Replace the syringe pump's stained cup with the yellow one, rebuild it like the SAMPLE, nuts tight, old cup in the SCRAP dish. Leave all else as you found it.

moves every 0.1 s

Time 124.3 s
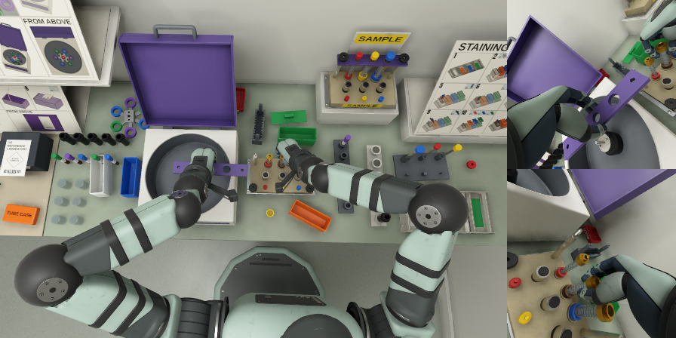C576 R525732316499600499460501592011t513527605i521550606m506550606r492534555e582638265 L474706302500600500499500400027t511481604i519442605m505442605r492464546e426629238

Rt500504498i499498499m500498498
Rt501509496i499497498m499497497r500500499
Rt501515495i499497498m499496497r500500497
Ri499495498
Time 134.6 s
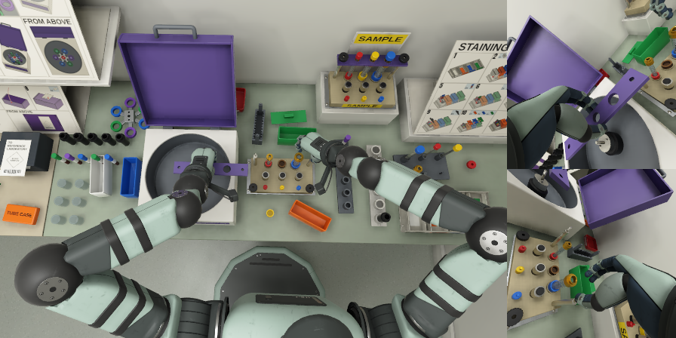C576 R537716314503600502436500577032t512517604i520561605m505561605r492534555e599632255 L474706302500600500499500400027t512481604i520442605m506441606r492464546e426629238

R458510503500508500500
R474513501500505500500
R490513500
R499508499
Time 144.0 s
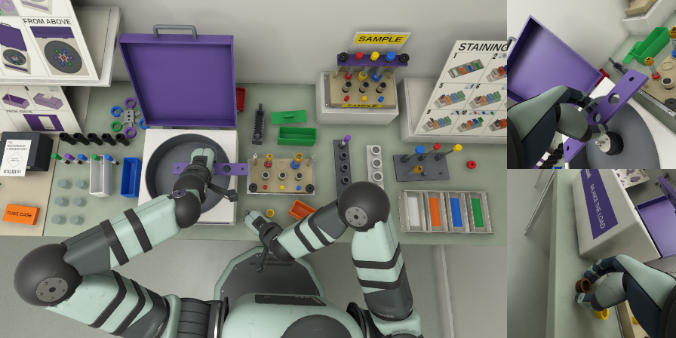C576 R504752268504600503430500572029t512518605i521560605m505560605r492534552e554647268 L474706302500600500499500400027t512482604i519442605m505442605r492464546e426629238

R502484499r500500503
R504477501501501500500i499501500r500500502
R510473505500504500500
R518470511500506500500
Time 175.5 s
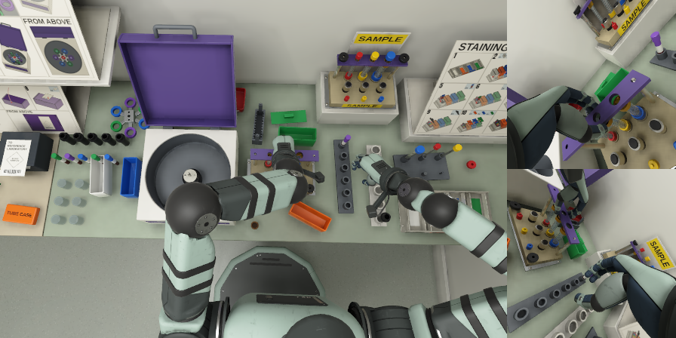C576 R575713299499600500459499591032t513517604i520561605m505561605r492534555e633642230 L524722316500600502501502400027t512481604i520442606m506442605r492464546e478632264

hold
L499499500
hold
Lt503483496i499509497m499509497
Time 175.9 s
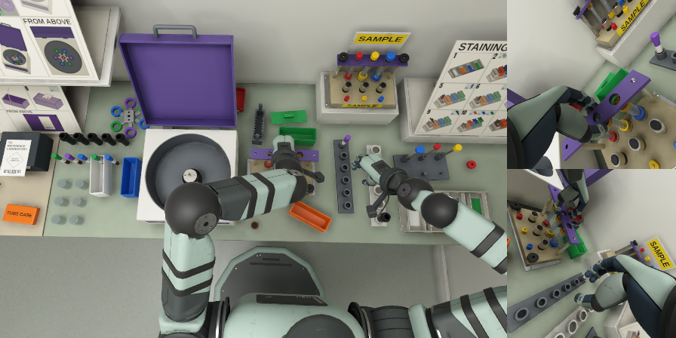C576 R575713299499600500459499591032t513517604i520561605m505561605r492534555e633642230 L525722316499600501500501400027t512481604i520442606m506442605r492464546e478632264

hold
L499501498501500498500
L499503498501499496500
L499503499
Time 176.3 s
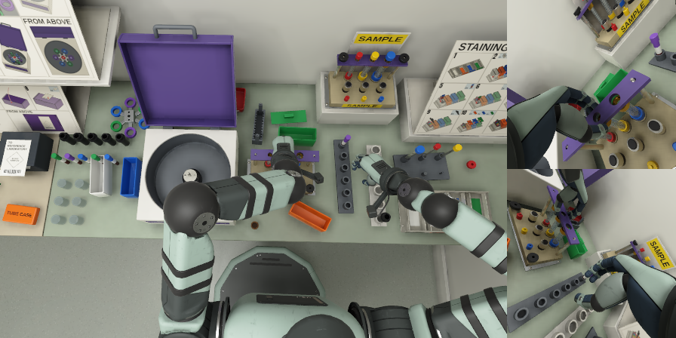C576 R575713299499600500459499591032t513517604i520561605m505561605r492534555e633642230 L525722316502600502501502400027t513482604i520442605m506442605r492464546e477633264

L499502499
L499501499
L499501499
L499502499
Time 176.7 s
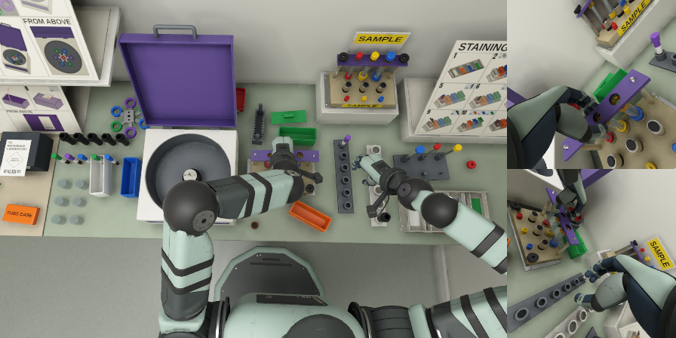C576 R575713299499600500459499591032t513517604i520561605m505561605r492534555e633642230 L525724316503600502501502400027t513482604i520442605m506442605r492464546e477633265

L499502499
L499502498
L499503498
L499503499
hold
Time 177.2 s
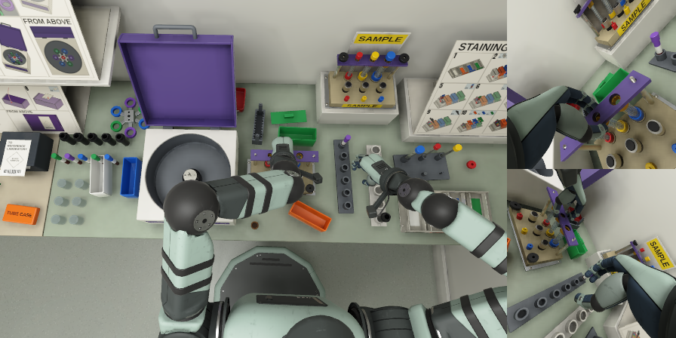C576 R575713299499600500459499591032t513517604i520561605m505561605r492534555e633642231 L525724316503600503501503400027t513482604i520443605m506442605r492464546e477634265

hold
L499500498
L499498498
L499497499500501500500
L498496498500502500500
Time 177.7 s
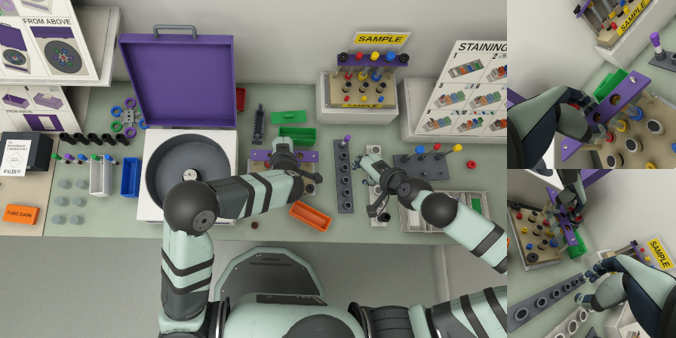C576 R575713299499600500459499591032t513517604i520561605m505561605r492534555e633642231 L525724316503600502501502400027t513482604i520443605m506442605r492464546e477633265

hold
hold
L499501499
L499502499
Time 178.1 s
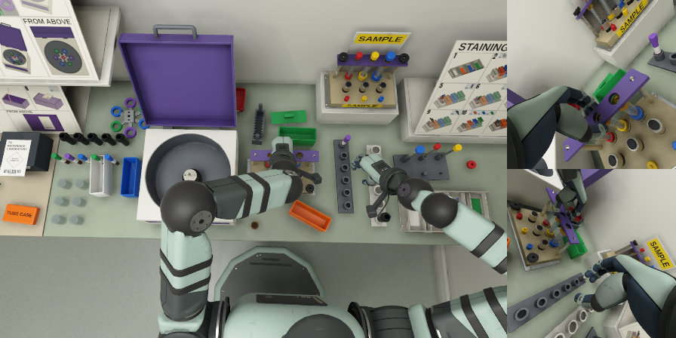C576 R575713299499600500459499591032t513517604i520561605m505561605r492534555e633642230 L524723316503600502499502400027t513482604i520442605m506442605r492464546e476633265

L499503499
L499502499
L499502499
hold
L499502499
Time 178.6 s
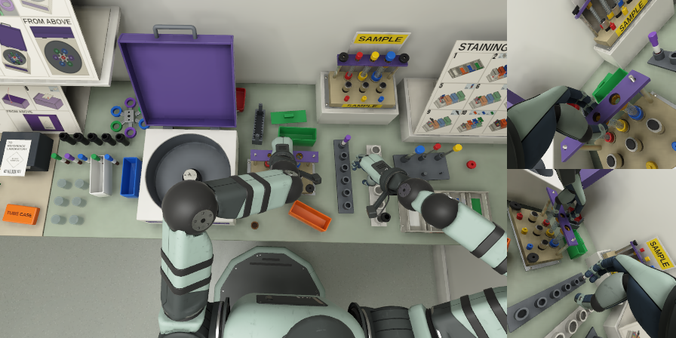C576 R575713299499600500459499591032t513517604i520561605m505561605r492534555e633642230 L524724316503600502499502400027t513482604i520442605m506442605r492464546e476634265

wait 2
L499500499
L499497499
L498496499500501499500
L498495499
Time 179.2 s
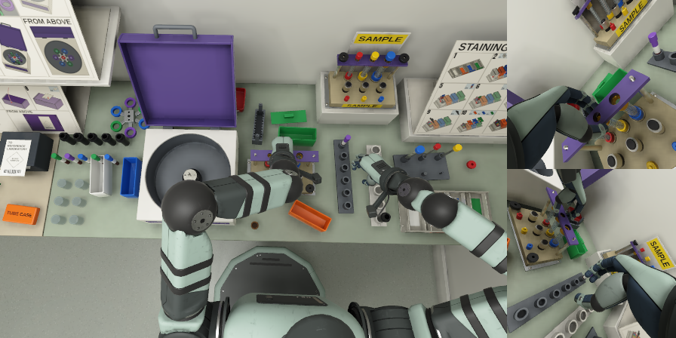C576 R576713299499600500459499591032t513517604i520561605m505561605r492534555e633642231 L524724316503600502499502400027t513482604i520442605m506442605r492464546e476633265

L499497499t501482496i499508498m499507498
L499499499500500499500
L499501499
L499502500
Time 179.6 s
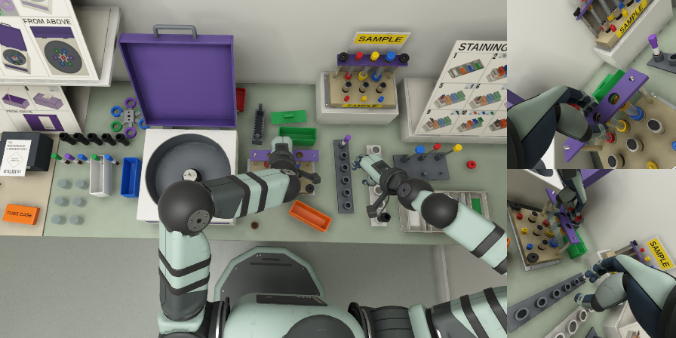C576 R575713299499600500459499591032t513517604i520561605m505561605r492534555e633642230 L524723316504600502499502400027t513482604i520442605m505442605r492464546e475633265

L499502499
L499502499
L499503499
L499504499
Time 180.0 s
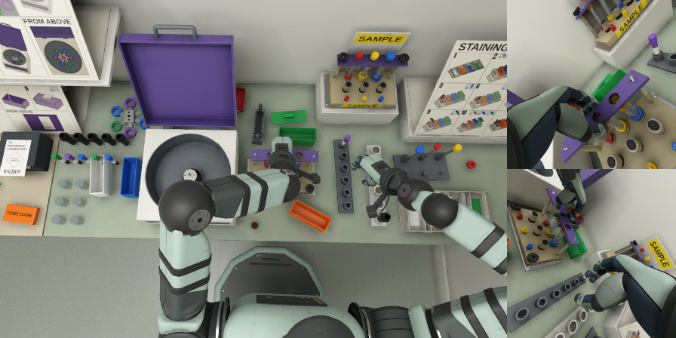C576 R575713299499600501459499591032t513517604i520561605m505561605r492534555e633642230 L524724316504600502499502400027t513481604i520442605m505442605r492464546e475633265

hold
hold
L499501499
L499498499
L499497498
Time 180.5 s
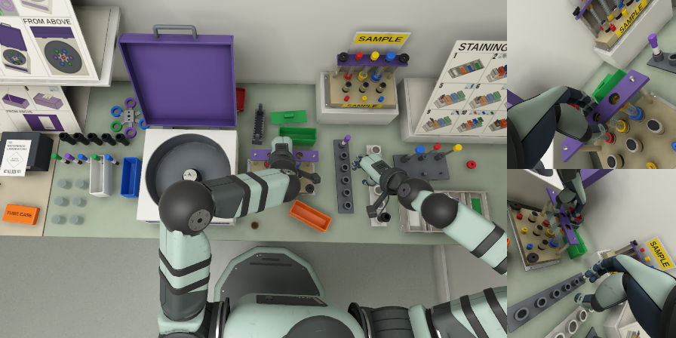C576 R575713299499600500459499591032t513517604i520561605m505561605r492534555e633642231 L524724317504600502499502400027t513481604i520442605m505442605r492464546e475633265

L499497498
hold
L499499498
L499501499
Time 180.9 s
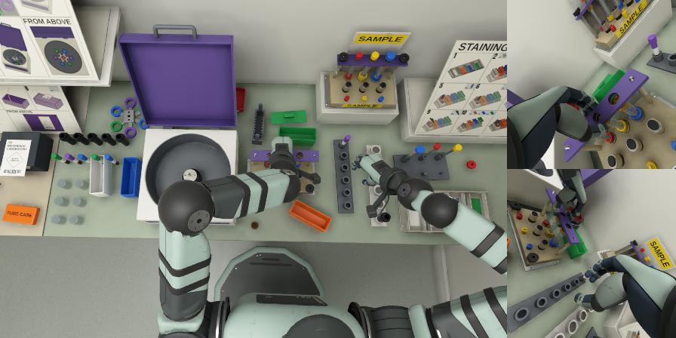C576 R575713299499600500459499591032t513517604i520561605m505561605r492534555e633642230 L524723316504600502499502400027t513481604i520442605m505442605r492464546e475633265

L499502499
L499502499
L499502499
L499502499
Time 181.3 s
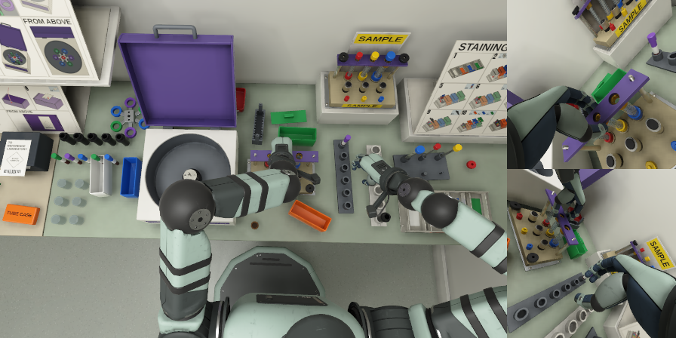C576 R575713299499600500459499591032t513517604i520561605m505561605r492534555e633642230 L524724316504600502498502400027t513481604i520442605m505442605r492464546e475634265

L499501499
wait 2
Rt500499500i500501500m500502500 L499501499t500491498i499504499m500504499
Lt500501500i500501500m500501500
Rm500501500 Li500499500m500499500
Ri500501500
Lt501500500i500499500m500499500
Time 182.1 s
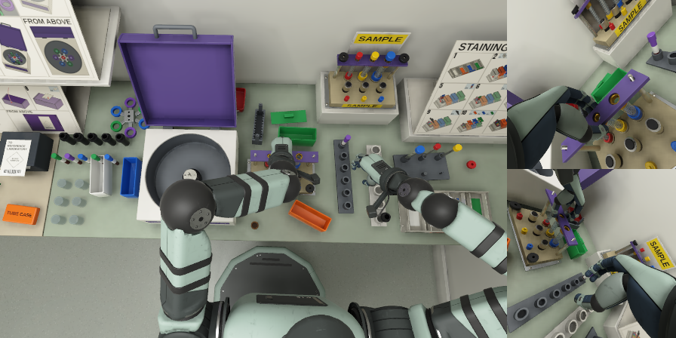C576 R575713299499600500459499591034t513516604i520562605m505563605r492534555e633642230 L524725316504600502499502400031t513484604i520441605m505441605r492464546e475634265

Lt500501500i500499500m500498500
Lt500505500i500494500m500494500
Lt500505500m500494500r500501504
Lt500503500r500502506
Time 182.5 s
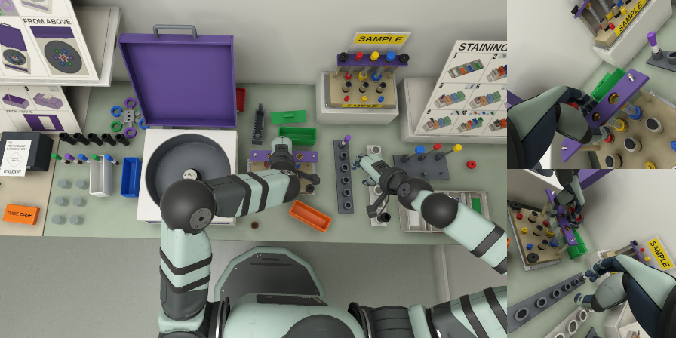C576 R575713299499600500459499591034t513516604i520563605m505563605r492534555e633642230 L524725316504600502499502400040t513488605i520435605m505435606r492465548e475634265

Lr500502506
L499495499r500501505
L499488499t500499500
R496496498 L496482496501501500500r500500502e491493495
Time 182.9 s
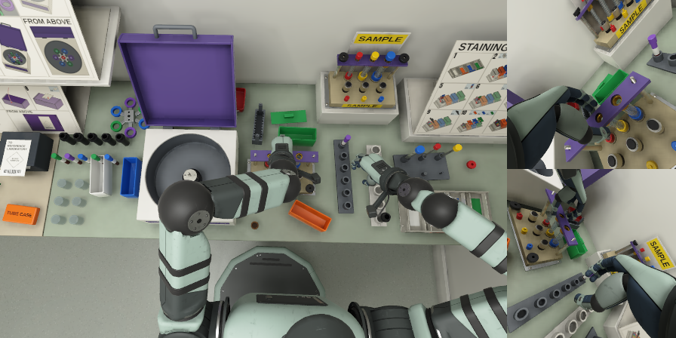C576 R575713299499600500459499591034t513516604i520563605m505563605r492534555e633642230 L524722316504600502498502400041t513488604i520434605m505434606r492466554e475633264

R492489498 L491477492501502500500
R480487497500502500500 L481478484500503501500r500500501
R465491495500505500500 L470482475499505501500
R455503494500506499500 L464493471499506501500
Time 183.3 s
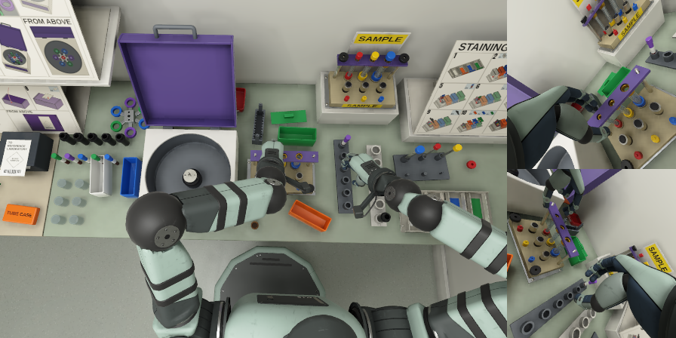C576 R565709298500600500464499593034t513516604i520563605m505563605r492534555e626635233 L515714308503600502492502400041t513487604i520434605m505434606r492466555e464627259

R453517494499508500500 L464508471499506501500
R459532495499509500500 L469523475499507501500
R469543497500509501500e456503543 L478536481500507501500
R479547498500507501500e462514542 L486542487500506501500
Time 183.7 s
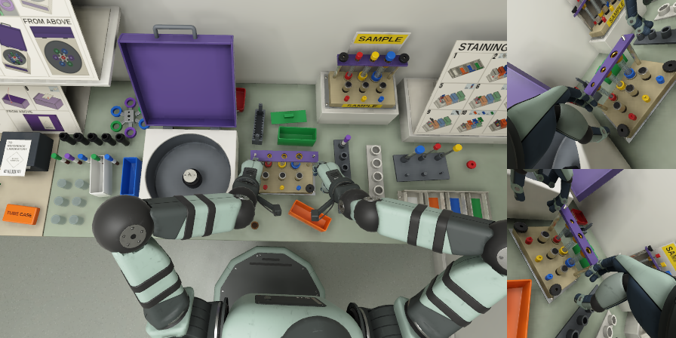C576 R549724296500600500476500597034t513516604i520563605m505563605r492534555e606630249 L503726298502600501482501402041t513487604i520434605m505434606r492466555e452628258

R489546498500506501500e470520537 L493541492499505501500
R496538498500505500500e479520529 L497533496
R499527498 L499524497500501501500
R500515498 L500513498
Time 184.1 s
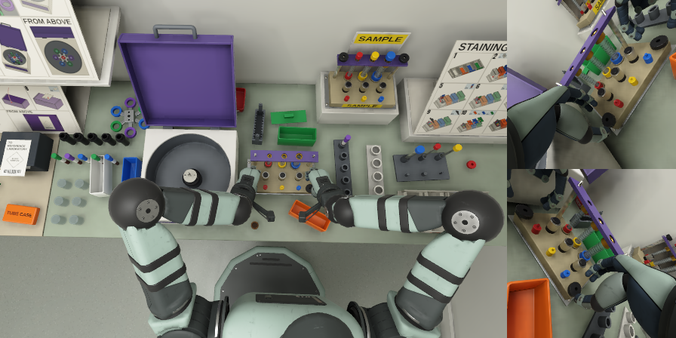C576 R547739296500600500481500598034t513516604i520563605m505563605r492534555e595638262 L502739297500600500479500402041t513487604i520434605m505434606r492466555e453637266

hold
L501500499
hold
hold
hold
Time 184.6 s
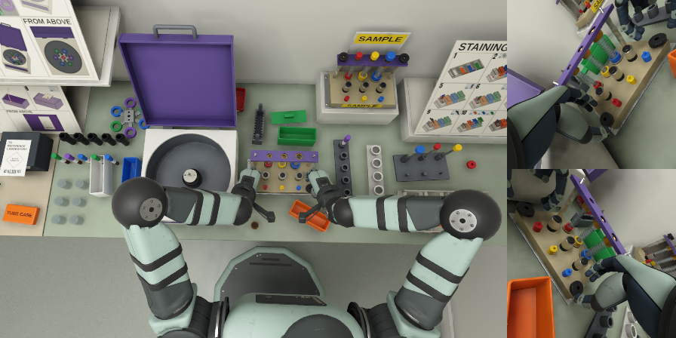C576 R547739296500600500481500598034t513516604i520563605m505563605r492534555e595639263 L502739297500600500479500402041t513487604i520434605m505434606r492466555e454638267

hold
L501500499
hold
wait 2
R499503499i500499500 L500502499t500497500i500503500m500504500
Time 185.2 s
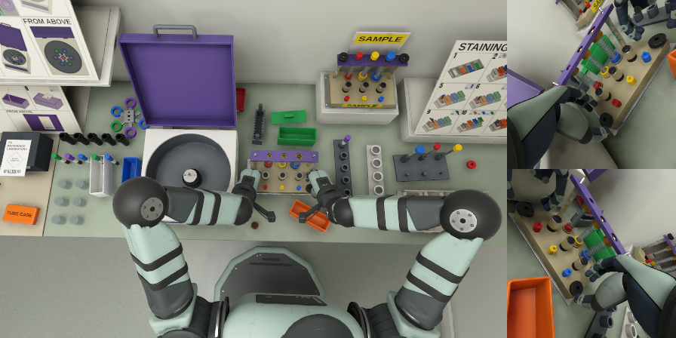C576 R547739296500600500481500598034t513516604i520563605m505563605r492534555e595639263 L502740297500600500479500402041t513487604i520434605m505434606r492466555e455638267

R499506498 L501505498500501499500t500495500m500503500
R499509498 L501508498t500499500i500501500m500502500
R499511499 L500510498t500498500i500501500m500502500
R500511499 L500511499m500501500
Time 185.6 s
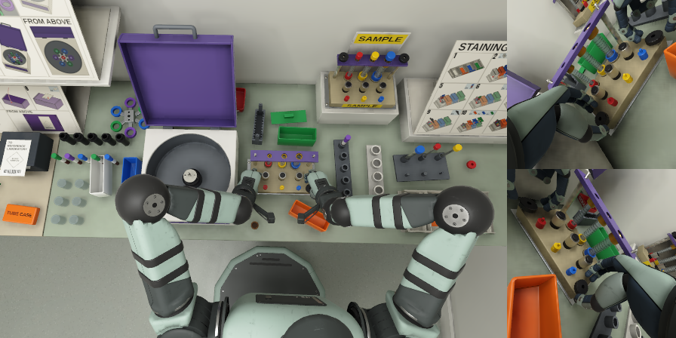C576 R546743296500600500481500598034t513516604i520562605m505563605r492534555e594641265 L503743297501600500478501402035t513484605i520437605m505437606r492466555e455641269

R500509499 L500510499t500499500
R500505499
L500501499
R500500499
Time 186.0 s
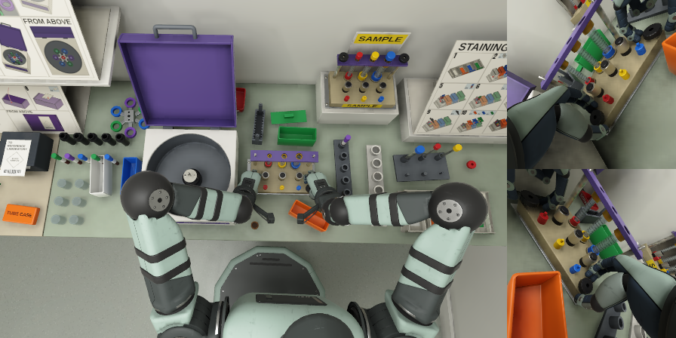C576 R547746296500600500481500598034t513516604i520562605m505563605r492534555e593643267 L503746297501600500478501402034t513483605i520437605m505438606r492466555e456643271

hold
hold
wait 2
R499499499
hold
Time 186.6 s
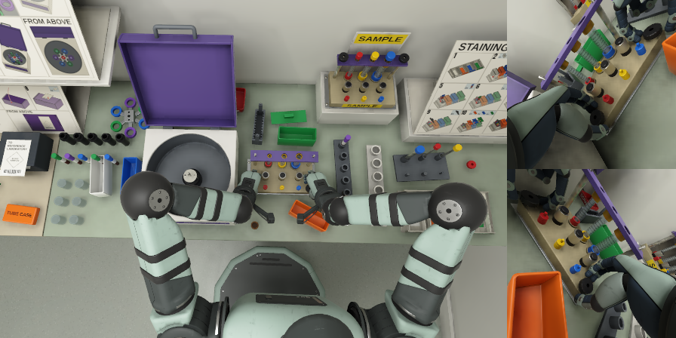C576 R546746296500600500481500598034t513516604i520562605m505563605r492534555e593643267 L503746297501600500478501402034t513483605i520437605m505438606r492466555e456643271

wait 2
Rt500503500i500497500m500496500 Lt500497500i500504500m500504500
Rt500505500i500495500m500495500 Lt500495500i500505500m500506500
Ri500495500m500495500 Li500505500
Rt500504500i500495500m500495500 Lt500495500i500505500m500506500
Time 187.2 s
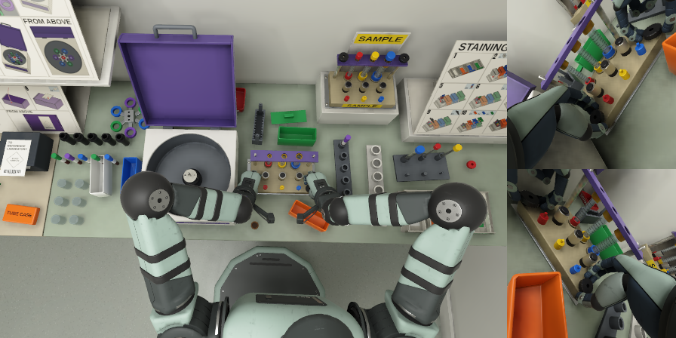C576 R546746296500600500481500598026t513520604i520558605m505558605r492534555e593643267 L503746297501600500478501402025t513480605i520442605m505443606r492466555e456643271

Rt500504500i500495500m500495500 Lt500495500i500505500m500506500
Rt500499500i500495500m500497500 Lt499501500i500505500m500501500
Rt500501500i500499500m500499500 Li500506500m500500499
Rt501507498i500498499m500497498r500500499 Lt500496499i500501500m500504499
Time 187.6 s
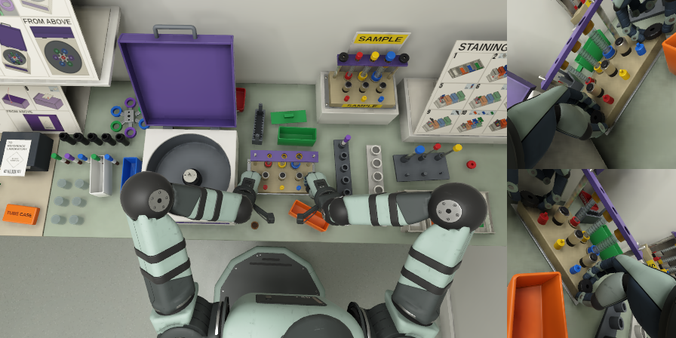C576 R546746296500600500481500598023t512519605i520554606m505556606r492534555e593643267 L503746297501600500478501402023t513481605i520447606m505444606r492466555e456643271

Rt501514497i499497499m500495498r500500497 Lt501488498i499502499m500506498r500500499
Rt501516496i499494498m500494497 Lt501487497m500506498r500500497
R500496499t501514497 L500496499t501487497i499504499m500506498
R500488499i499492498m500492498r500500498 L500489499i499505498
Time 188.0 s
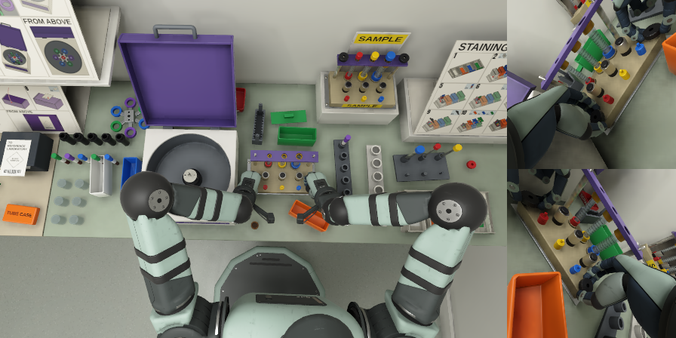C576 R546745296500600500481500598020t513523604i520554605m505555605r492534552e593643266 L503745297501600500478501402020t513478605i520446606m505445606r492466553e455642270

R500478499500497500500r500500498 L500478499m500507497r500500498e492487490
R499468499500490500500t501514496r500500498 L500467499500501500500r500500498e487481483
R499467502500481500500 L500459503500503500500r500500498e481479477
R501472505500471500500m500493497r500500498 L501455510500506501500e476482475
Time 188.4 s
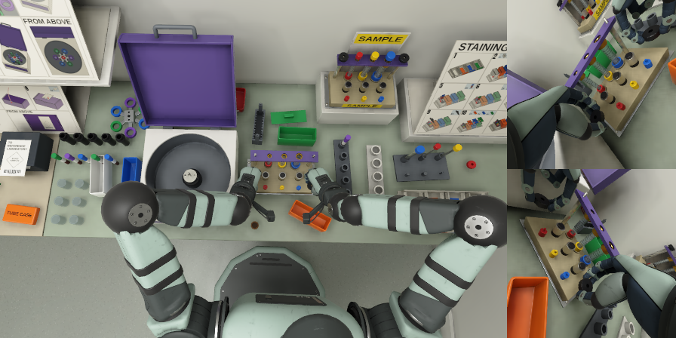C576 R546734296500600499466501594020t513522604i520554605m505555606r492534550e602637259 L502732298501600500476501403020t513478605i520447605m506445606r492466551e450634263

R501477509501465501500 L503456521500508501500r500500498
R501480511501463501500 L503461530500509500500
R500483511501463500500i499493498r500501498 L503471533500509500500
R499485511501463499500 L502484531500507500500r500499498
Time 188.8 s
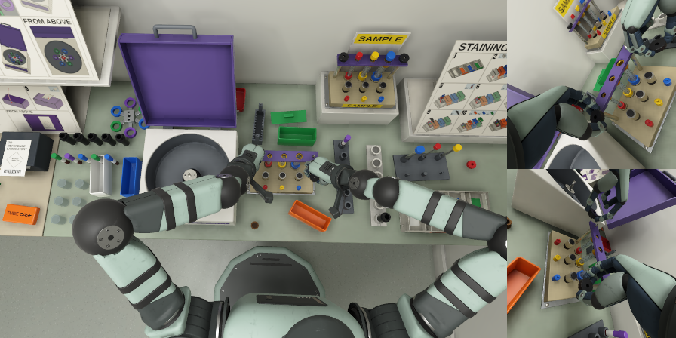C576 R546725301499600500423500564020t513522604i520554605m505555605r492534548e617642252 L504716309500600500464500407020t513478605i520447605m506445606r492466549e443631257

R500486511500463499500 L500496523501504500500
R500486511500463499500 L500506512
R500486511500463499500r500501499e484503515 L500508504
R499487512500463500500 L500504500500500499500t501488497r500499499
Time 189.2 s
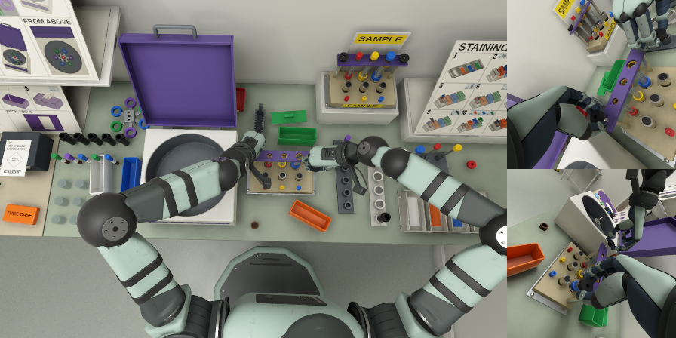C576 R546719306501600500401501514020t513522604i520554605m506555605r492535547e613642256 L504717316500600500461501408020t513478605i520447605m506445606r492465547e443634259

R499488515500464500500
R500490518501465499500 L499499499500500500500
R500495515501471499500
R500503509500482500500
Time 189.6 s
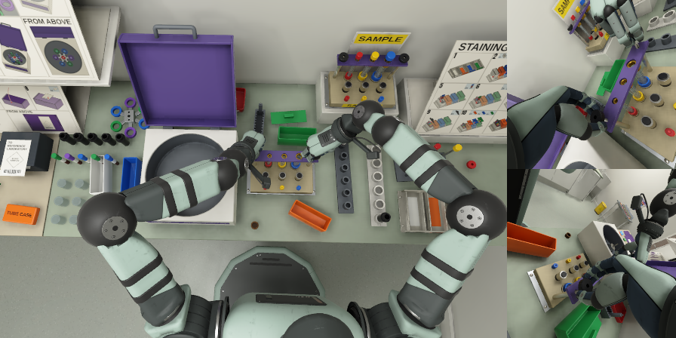C576 R546715314501600501407501464020t513522604i520554605m506555605r492536546e600643264 L503717316501600500461501408020t513478605i520447605m506445606r492464547e443634259

R500506503500491500500
L501499498
hold
hold
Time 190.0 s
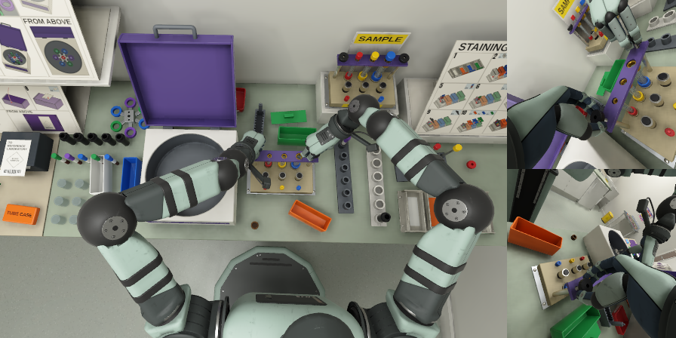C576 R546717315501600500410501457020t513522604i520554605m506555605r492536546e597644266 L504717316501600500461501408020t513478605i520447605m506445606r492464547e443634259

R500500499500500500500
R500501500 L500501499
R500504499499500500500 L499503499
R500505499 L499504498
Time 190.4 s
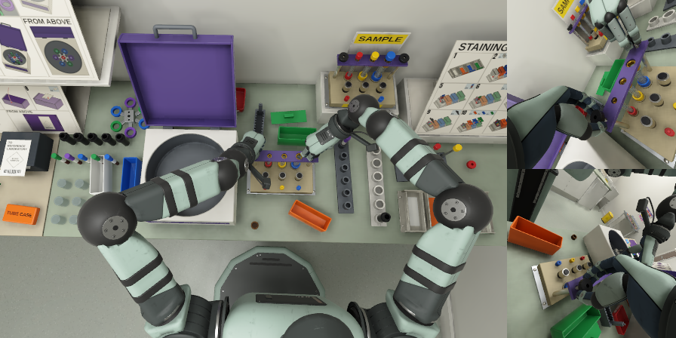C576 R546718315501600500410501457020t513522604i520554605m506555605r492536546e597645267 L503718316501600500461501408020t513478605i520447605m506445606r492464547e443634259

R500505499499499500500 L499504498
R500505499 L500505499
R500506498 L500506499
R500506499 L500506499
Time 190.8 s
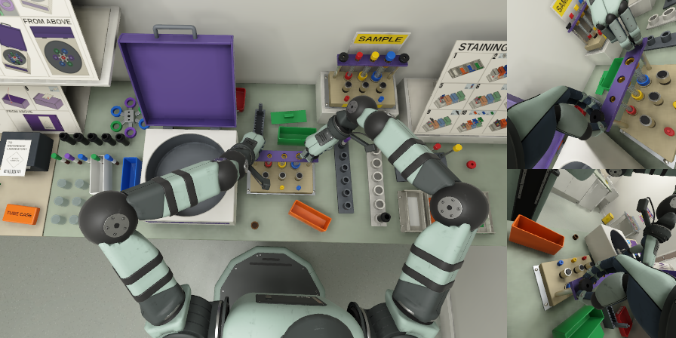C576 R546720315501600499410500456020t513522604i520554605m506555605r492536546e596647268 L503720316501600501461501408020t513478605i520446605m506445605r492464547e443635260

L499505498t501487497m499509497
Lt501486496i499507498m499510496
L499501498t501485496
Lt501486496
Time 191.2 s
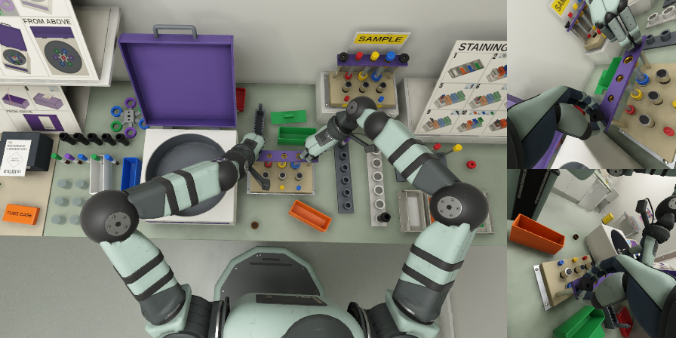C576 R546721315501600499410500456020t513522604i520554605m506555605r492536546e596647268 L504721316501600501461501408020t513477604i520446605m505445605r492464547e443636261

R500501499500505499500 L500501499499505500500
R500500500500513499500 L501500498499513500500
R500500500500526500500 L501500498500525500500
R500500500501540500500 L502500498500540500500
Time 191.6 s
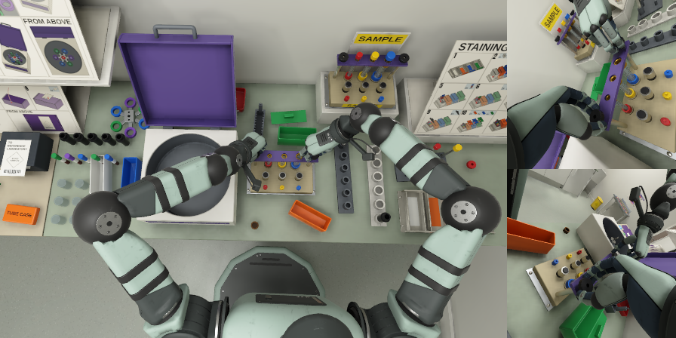C576 R546721315501600499402501482020t513522604i520554605m506555605r492536546e601646265 L504721316500600500437500422019t514477604i520446605m505445605r492464547e439638260

R500499500501549500500 L501499498500549500500
R500499500500553500500e528499483 L501500498501553499500
R500499499500553500500 L501500498501553499500
R500499499501552500500 L501499499500552500500
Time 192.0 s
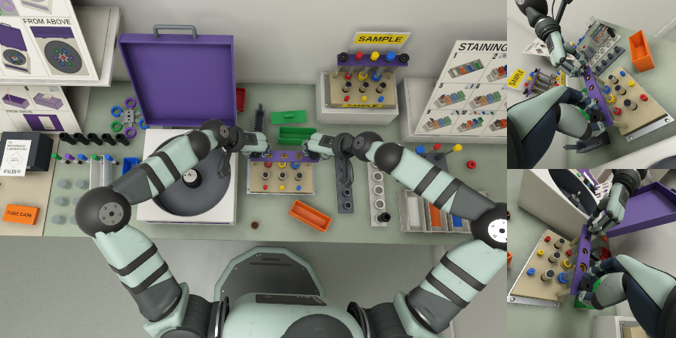C576 R546721315501600498417502556020t512522604i520554605m506555605r492536546e612644258 L504721316500600500401500488020t514478605i520447605m504446605r492464547e437643264

R500500499501552499500t503514496 L500499499500552500500
R500500499500552499500 L500500498500552499500
R500500499500552500500 L500500498500552499500
R500500499501552500500e449485512 L500500499501552500500t498484496i499506499
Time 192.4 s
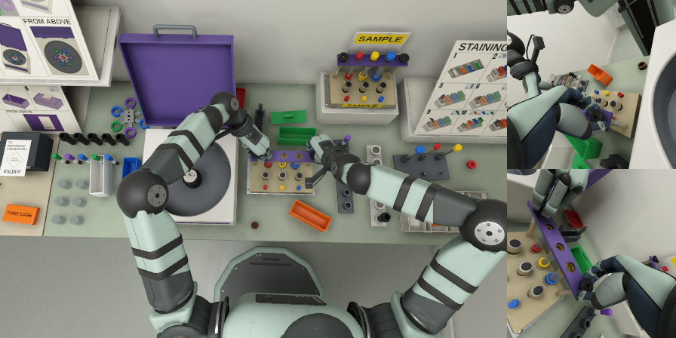C576 R546721315501600498481502598020t513522604i520554605m506555605r492536546e602636258 L504721316501600500421501562019t515478605i520447605m504446605r492464547e453646272

R500500499501552499500 L500500499501552500500
R500500499500552499500 L500500499500552500500
R500500499500548499500 L500500499500547501500
R500500499500538500500e450502503 L500500499500537501500
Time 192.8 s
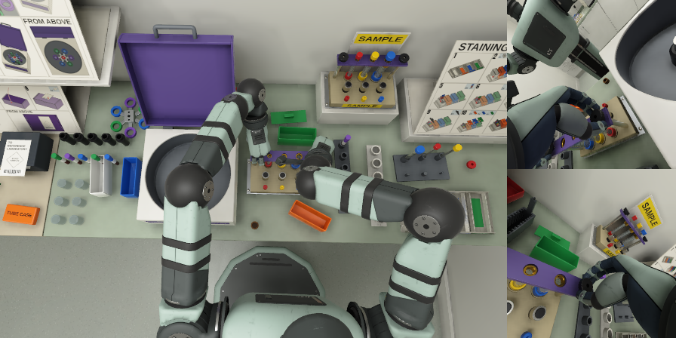C576 R546721315501600499550500586020t513522604i520554605m506555605r492536546e577634262 L504721316501600500482500598019t514478605i520446606m505446605r492464547e473651276

R500500498500525500500e464499498 L501500499500524500500
L501500499500511500500
R500500499500502500500
R500500499500500500500
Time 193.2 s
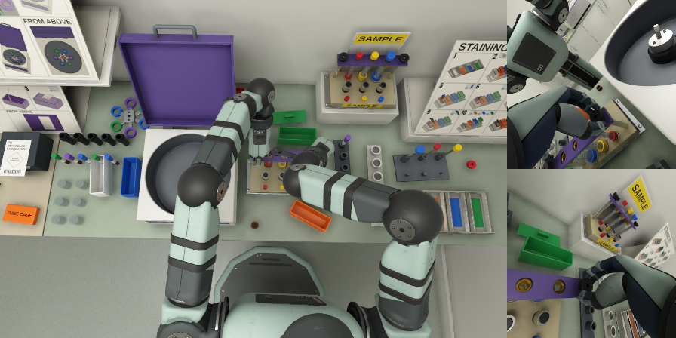C576 R546721315501600499563500578020t513522604i520554605m506555605r492536546e568633261 L504721316501600499498501600019t514478605i520446606m505446605r492464547e478652277

hold
Lt497485496i499507498m500509497
R500500499500496500500t501507499i499496499m500496499 L501500498501495500500t498493498i500504499m500504499
R500500499500490501500t501500500i500499500m500499500 L501500498501489500500t501500500i499500500m500501500
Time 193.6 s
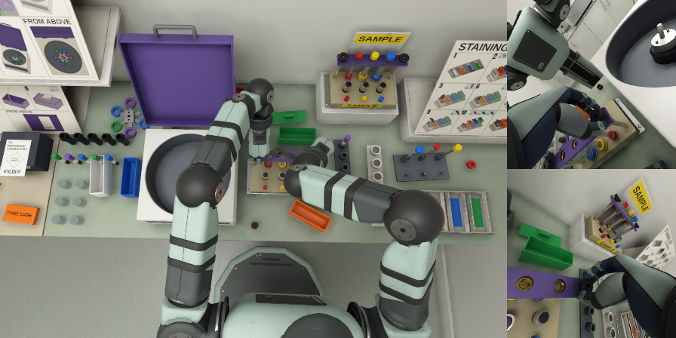C576 R546721315501600499560500580021t513522604i520554606m506555606r492536546e568633261 L504721316500600500493500600020t514478605i520446606m505446605r492464547e478652276

R500500499500477501500t500499500i500501500m500501500 L501501498500476500500t500501500i500499500m500499500
R500501499499459501500i500501500 L501500499500459500500
R500500498499448500500t499499500i500501500m500501500 L500499499500448500500t501500500i500499500m500499500
R500499498500445501500i500501500m500501500 L500499498500445500500t501500500i500499500m500498500
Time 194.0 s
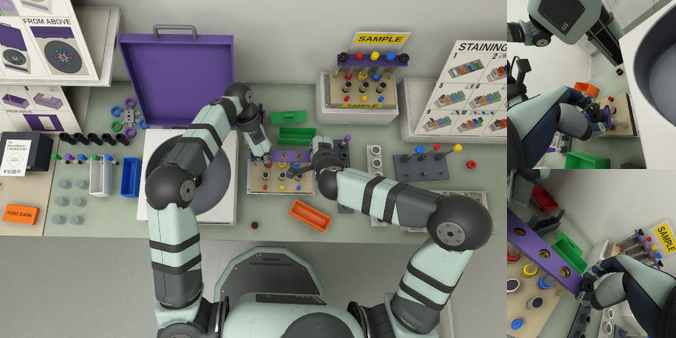C576 R546721315502600498502502600024t514520604i520556606m506557606r492536546e585631258 L504722316500600500435500576024t514480605i520444606m505444606r492464547e464648275

R500498498501445501500t499496500i500505500m500505500 L500499498500445500500t501504500i499495500m500495500e446493487
R501498499501445501500i500506500r500499504 L501498498500445500500t500505500i500494500r500501504
R501499500500444501500t500498500i500504500r500497505 L500498499500445500500t499504499r500501505
R501499500500444501500r500498506 L500499500500445500500t499500500i500498500m501498500r500500506
